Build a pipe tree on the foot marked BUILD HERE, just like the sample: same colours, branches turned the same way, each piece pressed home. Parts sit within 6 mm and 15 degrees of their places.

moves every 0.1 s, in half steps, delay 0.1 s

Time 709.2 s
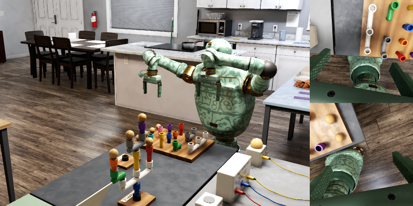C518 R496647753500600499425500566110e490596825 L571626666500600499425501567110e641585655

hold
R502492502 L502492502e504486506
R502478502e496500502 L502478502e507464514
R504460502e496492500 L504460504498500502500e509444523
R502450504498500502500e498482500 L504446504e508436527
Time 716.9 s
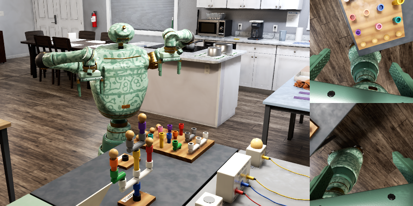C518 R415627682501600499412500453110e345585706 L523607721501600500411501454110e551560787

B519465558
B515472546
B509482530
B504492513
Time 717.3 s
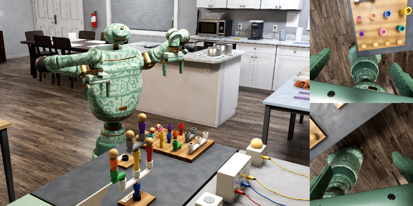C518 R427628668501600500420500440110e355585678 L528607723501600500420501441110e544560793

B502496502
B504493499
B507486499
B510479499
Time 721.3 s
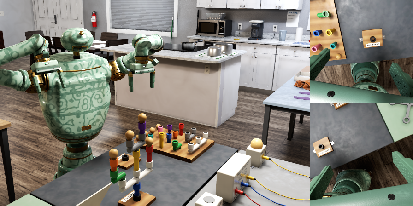C518 R387598608535588468431501427110e308577595 L487607637501600500420501440110e502560707

R502434562481490481500
R501448548485492485500
R500470528493494491500
hold
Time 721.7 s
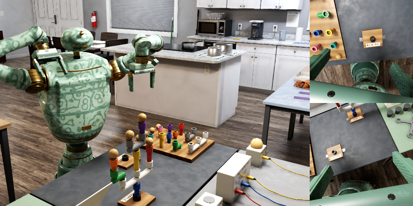C518 R387586620548578460436500423110e309569598 L487607637501600500420501440110e502560707

hold
hold
L511520517500510500460
L524544534500520500460
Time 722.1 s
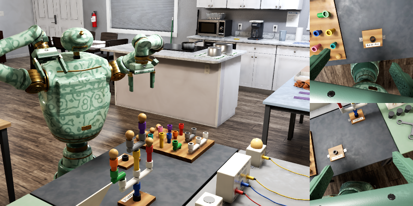C518 R387586620549578460437500423110e309569598 L487607638501600500420501440110e502560707

L535564548500528500460
L541574555500532500479
L542580557500534500500
L542582559500536500500
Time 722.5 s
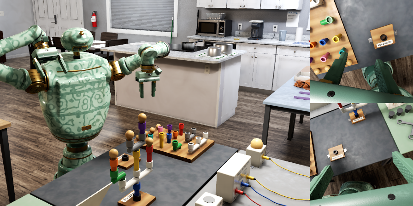C518 R388586620549578460437500423110e309569598 L494621648501600500409501458050e510569716

L542582559500536500500
L542580559500534500500
L540580559500534500500
L542582557502536500500
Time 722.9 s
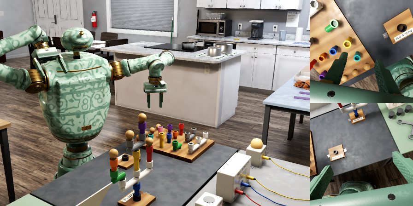C518 R388586620549578460437500423110e309569598 L503638660500600499401500483050e517583729

L542582557502536500500
L542582557500534500500
L540582559500534500500
L540582559500536498500
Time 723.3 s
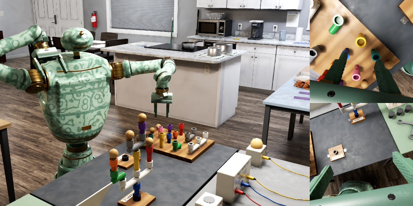C518 R388586620549578460437500423110e309569598 L512656672500600500400500508050e519596742

L540580557500536498500
R500500500 L539580553500534500500
L533570544500526500500
L524554534500518500500
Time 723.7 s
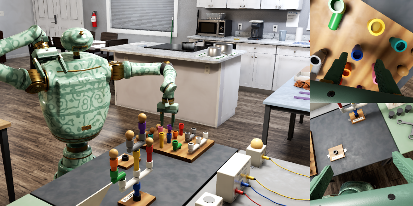C518 R388586620549578460437500423110e309569598 L520673683500600500406500533050e517604753

L513528519
L504508506500504498500
hold
hold
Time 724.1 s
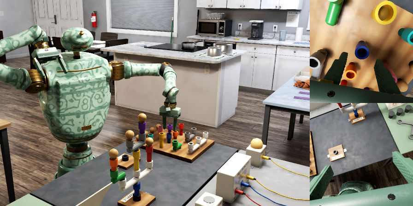C518 R388586620549578460437500423110e309569598 L522678686500600500408500539050e516606756

hold
hold
L498526496
L496554494
L496566496
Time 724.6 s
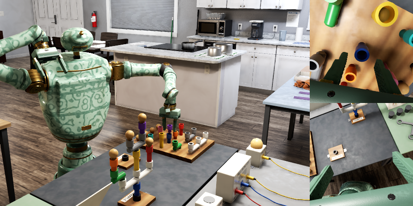C518 R387586620549578460437500423110e309569598 L522682686500600500408500539050e516607755

L498558500
L500536502
hold
hold
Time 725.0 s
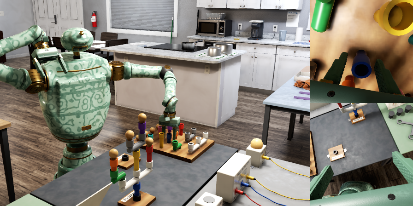C518 R388586620549578460437500423110e309569598 L522692685500600500408500539050e517611752

L500498500498500500460
L500498500498500500460
L500498500500500500471
hold
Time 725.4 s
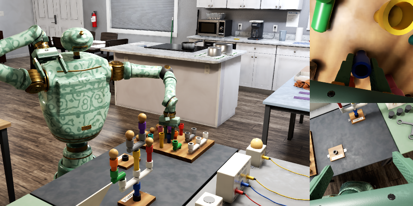C518 R388586620549578460437500423110e309569598 L522692685500600500408500539029e517611752

L500494500
L500470500
L498438500e499474510
Re496498504 L494410498
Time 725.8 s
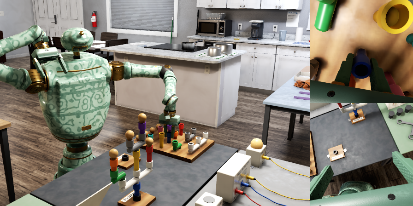C518 R388586620549578460437500423110e309569598 L522688685500600500408500539029e517610753

L489396491
L477394480
L464400468
L447416452
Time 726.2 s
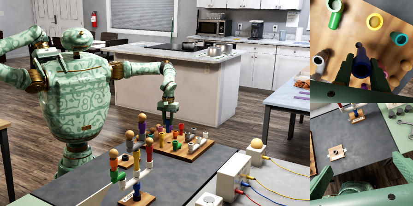C518 R388586620548578460437500423110e309568599 L519667682501600499408501539029e517603755

L434436440
L422464431
L417486426500500502500
L415504424
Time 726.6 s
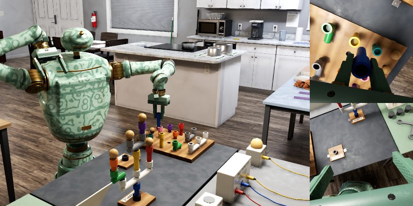C518 R388586620548578460437500423110e309568599 L505656670501600500408501539029e519598742

L417516424
L418528429
L418534429
L420540431
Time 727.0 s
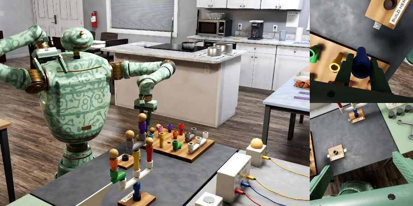C518 R388586620548578460437500423110e309568599 L488660654500600501408500539029e519596721

L422546431
L424552433
L428554435
L439550448
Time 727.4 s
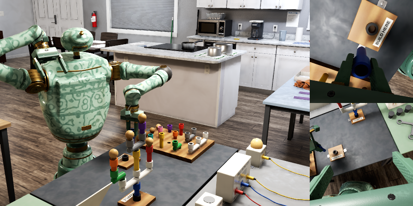C518 R388586620548578460437500423110e309568599 L472670640501600501408500539029e513601700

L456542463
L477526480
L492510493
L500500500500500502500
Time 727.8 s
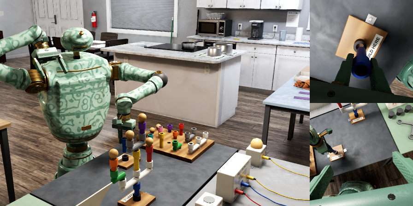C518 R388586620549578460437500423110e309568599 L465677633501600500408501539029e507606689

hold
hold
L504514500
L506528498
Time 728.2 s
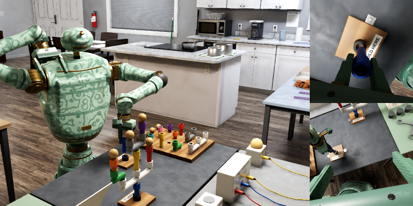C518 R388586620549578460437500423110e309569599 L465677633500600500408500539029e507606689

L506528500
L502520500
L500514500
L500512500
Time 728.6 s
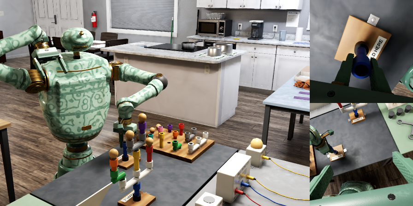C518 R388586620549578460437500423110e309569599 L466683633500600500408500539029e507610689

hold
hold
L500500500
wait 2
L500510500
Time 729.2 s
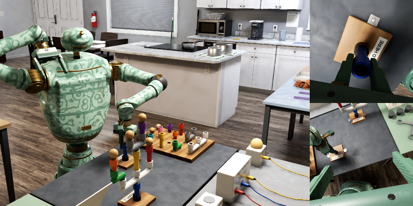C518 R388586620549578460437500423110e309569599 L466684633500600500408500539029e507611689

L500520500
L500524500
L500522500
L500520502
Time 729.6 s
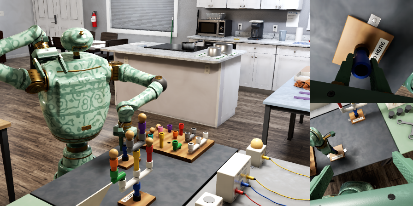C518 R388586620549578460437500423110e309569599 L466688633500600500408500539029e506613689

L500524502
L500524502500500500500
L502524500
hold
